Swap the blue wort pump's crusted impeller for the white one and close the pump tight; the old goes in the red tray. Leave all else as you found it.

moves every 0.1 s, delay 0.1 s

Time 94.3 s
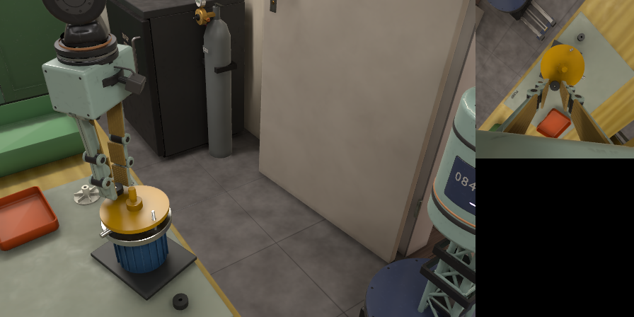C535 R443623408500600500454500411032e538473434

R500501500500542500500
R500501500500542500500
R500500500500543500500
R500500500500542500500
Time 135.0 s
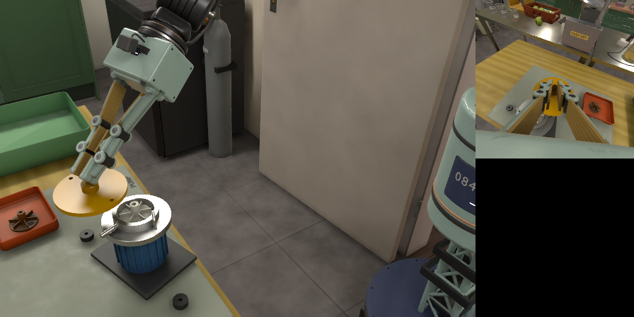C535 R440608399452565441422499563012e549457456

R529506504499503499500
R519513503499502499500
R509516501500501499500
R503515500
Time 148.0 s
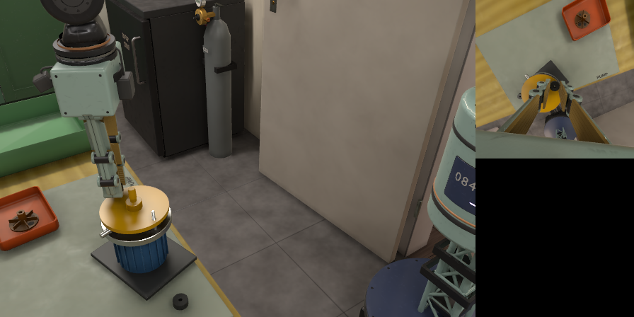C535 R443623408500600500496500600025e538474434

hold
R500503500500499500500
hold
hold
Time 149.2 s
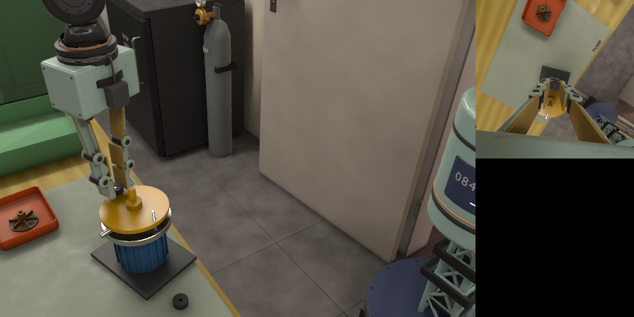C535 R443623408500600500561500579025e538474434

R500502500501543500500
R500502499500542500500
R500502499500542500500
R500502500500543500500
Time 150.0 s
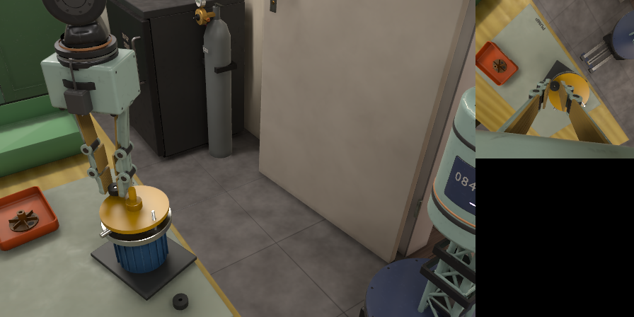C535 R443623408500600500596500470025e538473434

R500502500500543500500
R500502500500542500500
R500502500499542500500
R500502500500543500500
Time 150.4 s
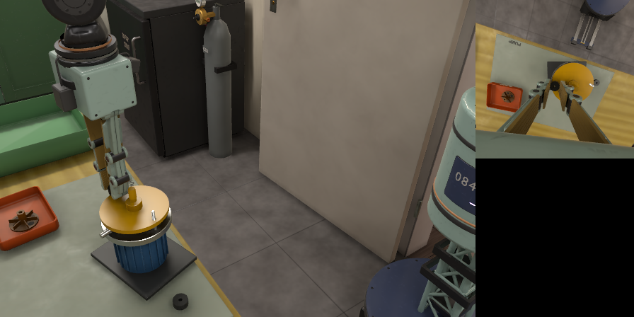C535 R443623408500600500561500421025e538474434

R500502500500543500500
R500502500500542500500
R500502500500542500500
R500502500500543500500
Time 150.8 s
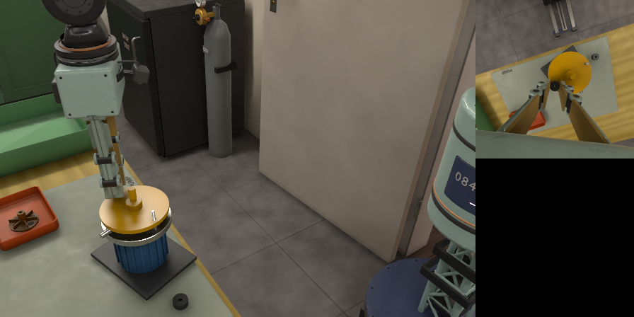C535 R443623408500600500505500400025e538474434

R500502500500543500500
R500502500500543500500
R500502500500542500500
R500502500500542500500
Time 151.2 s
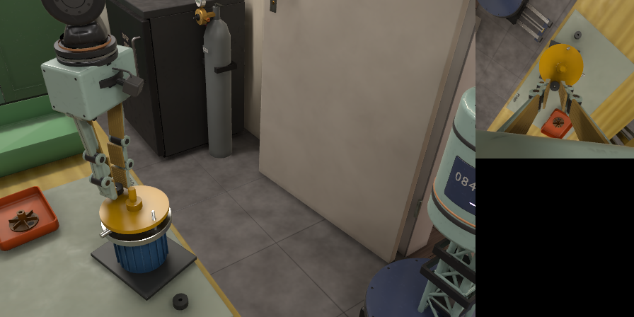C535 R443623408500600500447500415025e538474434

R500502500500542500500
R500502500500543500500
R500502500500543500500
R500502500500542500500
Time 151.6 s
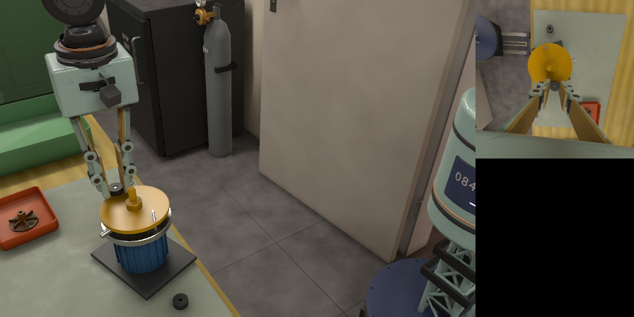C535 R443623408500600500408500461025e538474434

R500502500500542500500
R500502500500542500500
R500503500500543500500
R500503500500543500500
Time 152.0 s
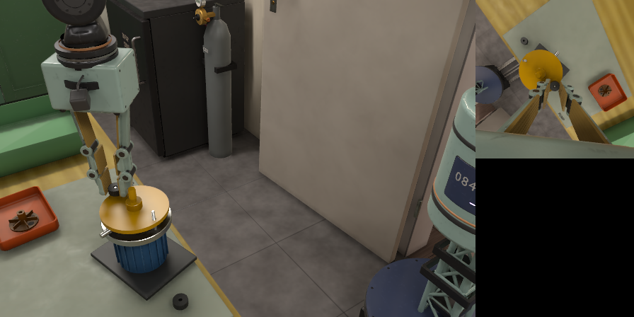C535 R443623408500600500402500520025e538474434

R500503500500542500500
R500503500500542500500
R500503500500543500500
R500503500500538500500
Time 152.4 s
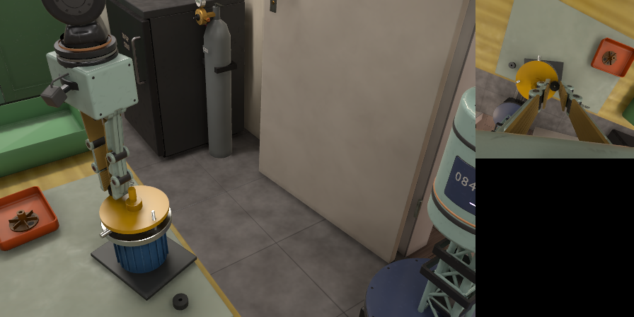C535 R443623408500600500431500572025e538474434

R500503500500522500500
R500503500500508500500
hold
hold
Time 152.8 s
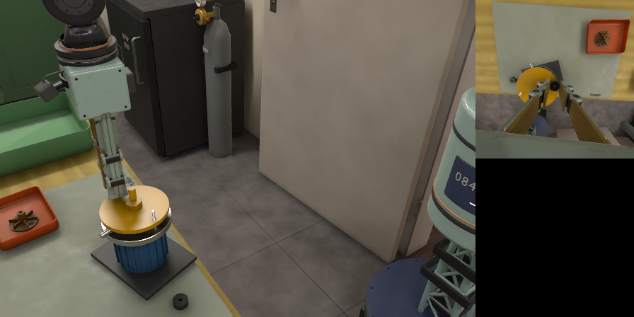C535 R443623408500600500453500588025e538474434

R500500500
hold
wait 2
R500500500500500500510
R500500500500500500507
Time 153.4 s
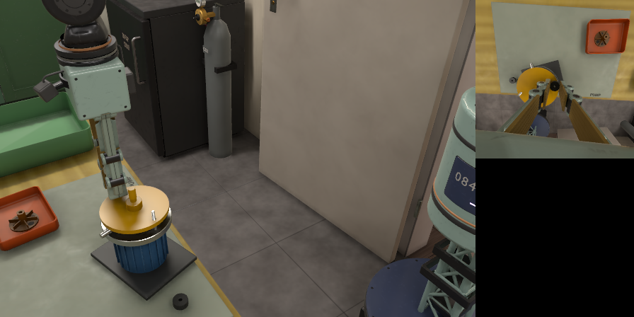C535 R443623408500600500453500588025e538474434

hold
hold
R500500500500497500500
R500501500500483500500
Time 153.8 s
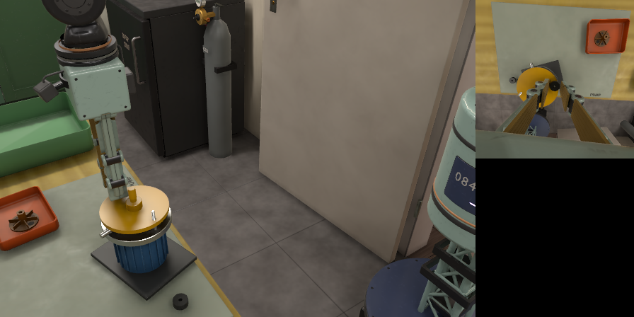C535 R443623408500600500453500588032e538474434

R500502500500468500500
R500502500500460500500
R500501500500457500500
R500500500500457500500
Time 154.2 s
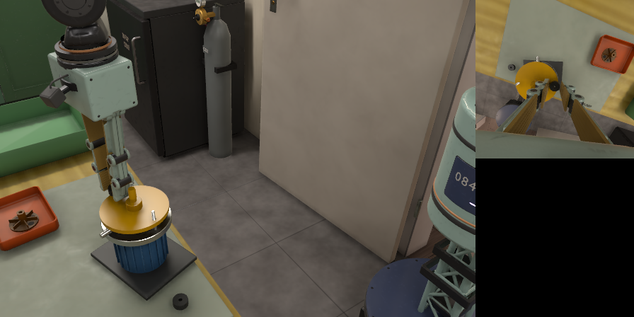C535 R443624408500600500424500565032e538474434

R500500500500456500500
R500500500500456500500
R500499500500457500500
R500499500500457500500
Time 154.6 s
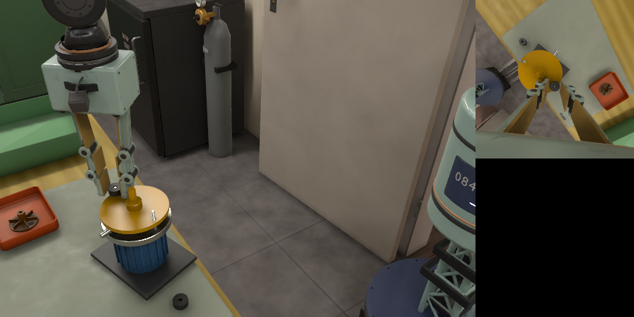C535 R443624408500600500400500507032e538474434

R500500500500457500500
R500500500500457500500
R500500500500457500500
R500499500500457500500
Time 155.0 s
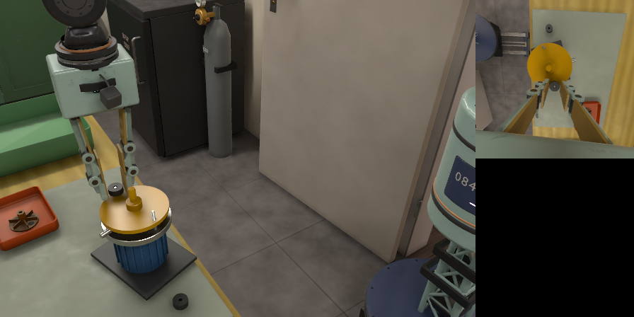C535 R443624408500600500415500448032e538474434

R500500500500457500500
R500500500500457500500
R500500500500457500500
R500500500500457500500
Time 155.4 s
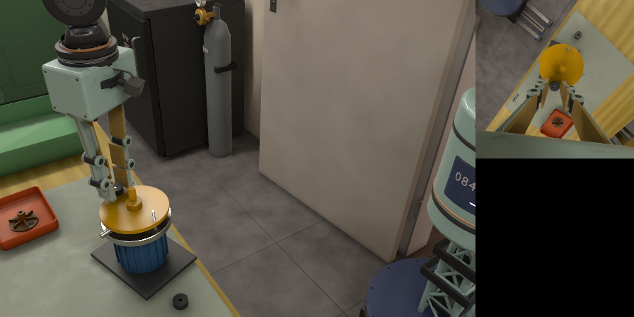C535 R443624408500600500462500408032e538474434

R500500500500457500500
R500500500500457500500
R500500500500457500500
R500500500501456500500
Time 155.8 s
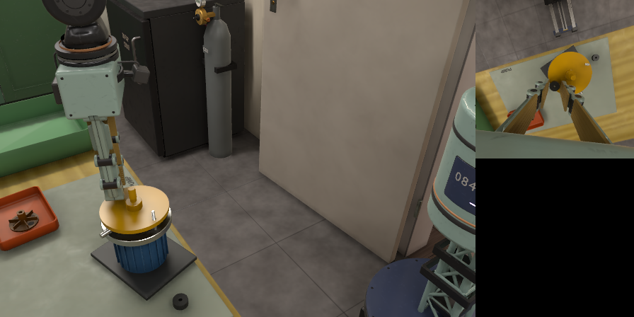C535 R443624408500600500523500403032e538474434

R500500500501457500500
R500500500500457500500
R500499500500457500500
R500499500500457500500
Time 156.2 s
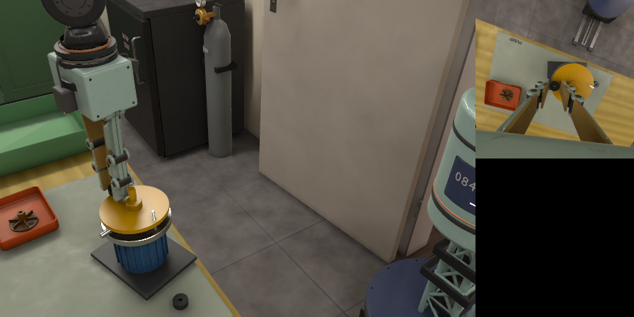C535 R443624408500600500576500435032e538474434

R500500500500457500500
R499500501500457500500
R500500500500457500500
R500499499500457500500
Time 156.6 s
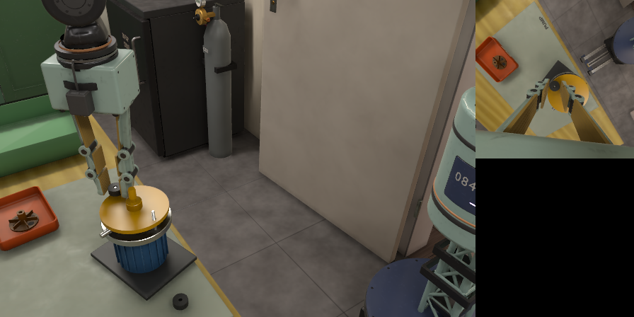C535 R443624408500600500600500492032e538474434

R500500500500457500500
R500500500500456500500
R500500500500456500500
R500500500500457500500
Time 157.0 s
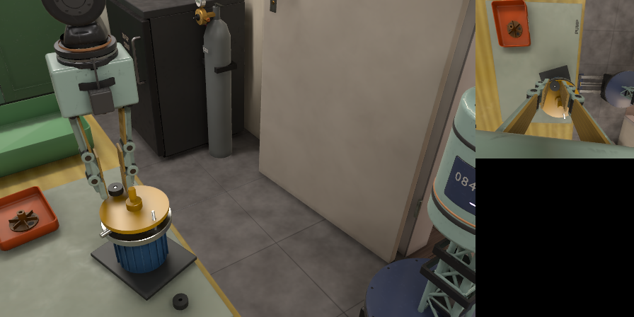C535 R443623408500600500586500552032e538474434

R500500500500457500500
R500500500500459500484
R500500500500473500500
hold
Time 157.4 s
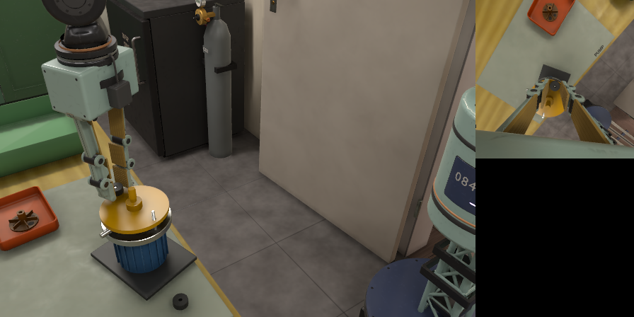C535 R443623408500600500540500592032e538474434

R500500500500501500500
R500500500500506500500
R500500500500519500500
R500500500500534500500
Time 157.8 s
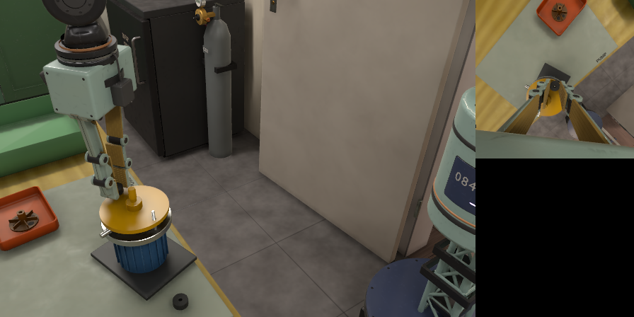C535 R443623408500600500534500594025e538474434

R500500500500542500500
R500500500500543500500
R500500500500542500500
R500500500500542500500
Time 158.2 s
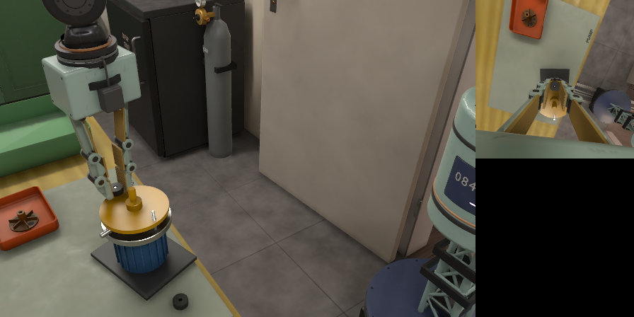C535 R443623408500600500578500562025e538474434

R500500500500543500500
R500500500500543500500
R500500500500543500500
R500500500500542500500
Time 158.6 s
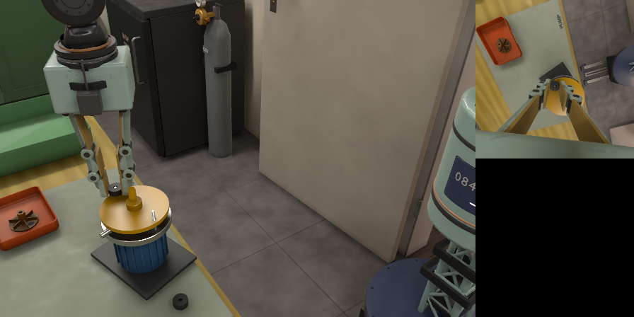C535 R443623408500600500600500506025e538474434

R500500500500542500500
R500500500500543500500
R500500500500543500500
R500500500500543500500
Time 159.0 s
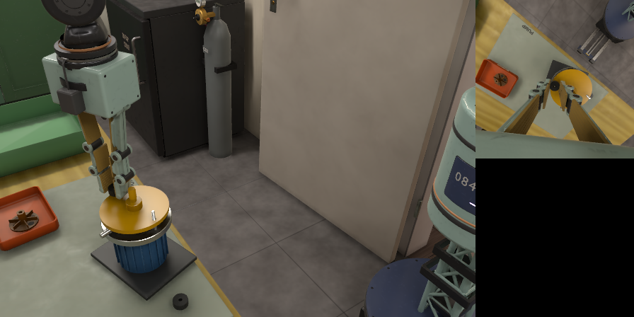C535 R443623408500600500585500447025e538474434

R500500500500543500500
R500500500500542500500
R500500500500542500500
R500500500500543500500
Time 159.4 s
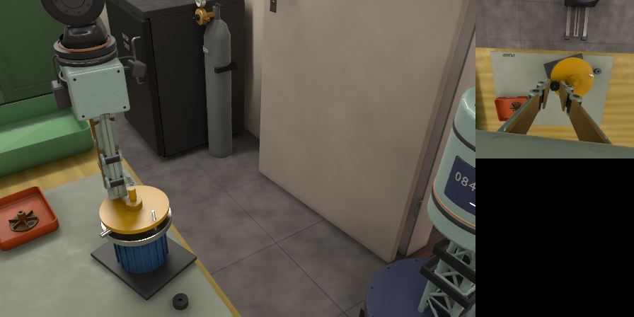C535 R443623408500600500538500408025e538474434

R500500500500543500500
R500500500500543500500
R500500500500543500500
R500500500500543500500
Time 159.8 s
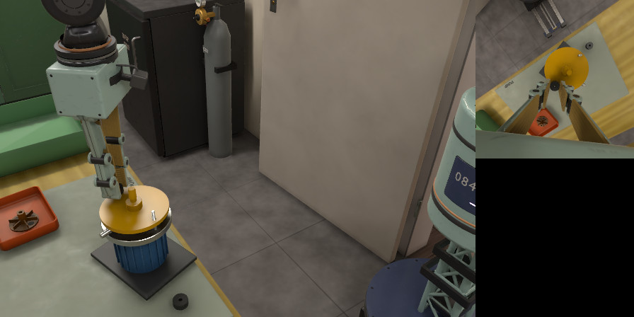C535 R443623408500600500478500403025e538474434

R500500499500542500500
R500500499500542500500
R500500499500542500500
R500500500500543500500
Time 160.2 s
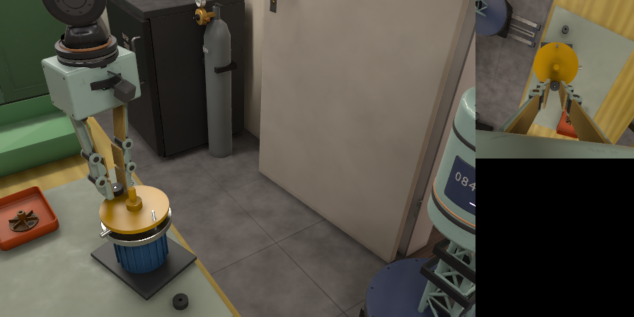C535 R443624408500600500425500433025e538474434

R500500500500543500500
R500500500500543500500
R500500499500543500500
R500500499500542500500
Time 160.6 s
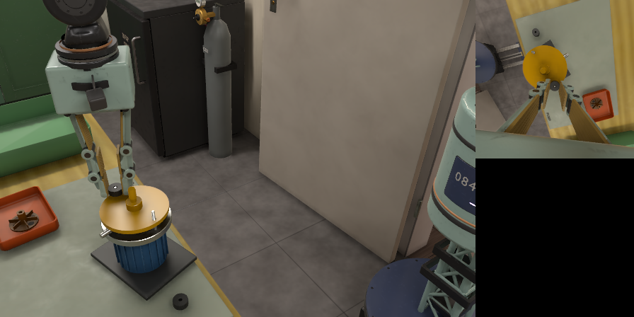C535 R443624408500600500401500489025e538474434

R500500499500542500500
R500500500500543500500
R500500500500543500500
R500500500499543500500
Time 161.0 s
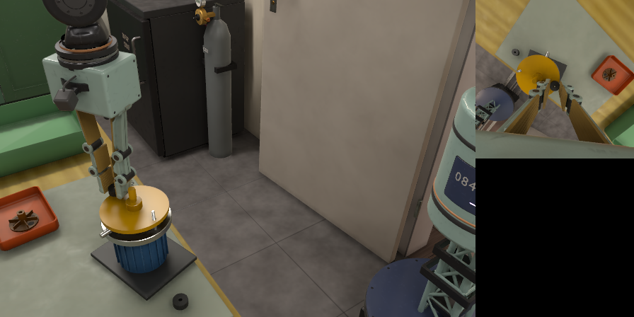C535 R443624408500600500413499549025e538474434

R500500499499541500500
R500500499500529500500
hold
R500500500499502500500
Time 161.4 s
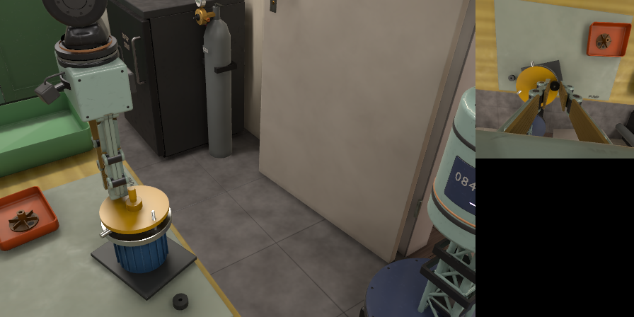C535 R443624408500600501451499587025e538474434

hold
hold
R500500499499500500510
R500500499499500500507
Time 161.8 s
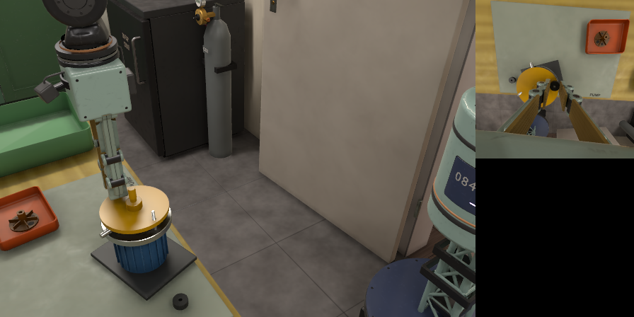C535 R443624408500600501453499588025e538474434

hold
R500500501
R500500501500499499500
R500500500500486499500
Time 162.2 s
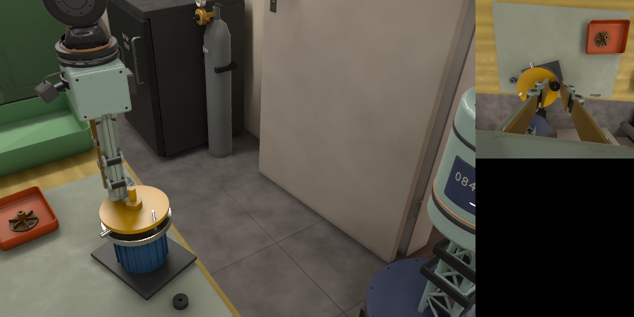C535 R443624408500600500453500588032e538473434

R500500500500470500500
R500500500500461500500
R500500500500459500500
R500501500500458500500
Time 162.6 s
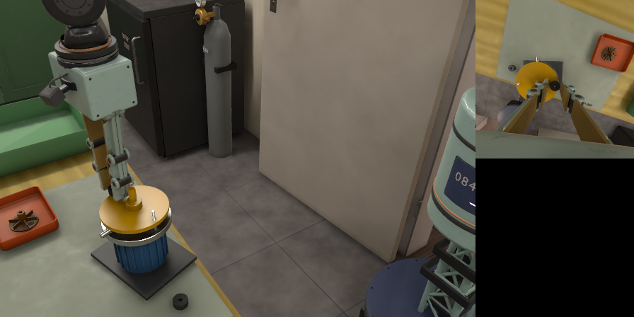C535 R443623408500600500425500567032e538474434

R500500500500458500500
R500499500500459500500
R500500500500459500500
R500500500500458500500
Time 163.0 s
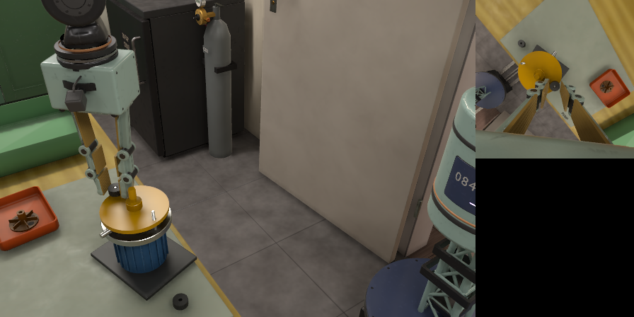C535 R443624408500600500401500513032e538474434

R500500500500458500500
R500500500500458500500
R500500500500459500500
R500500500500459500500
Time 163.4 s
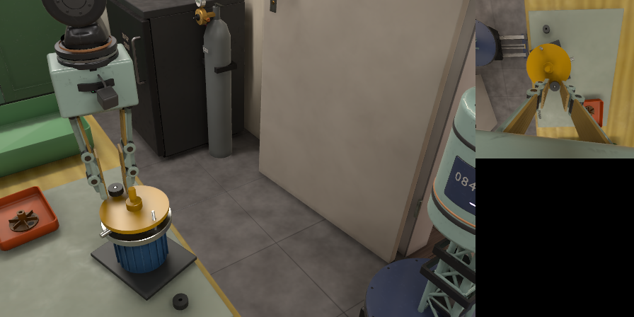C535 R443624408500600500411500453032e538474434

R500500500500459500500
R500500500500458500500
R500500500500459500500
R500500500500458500500
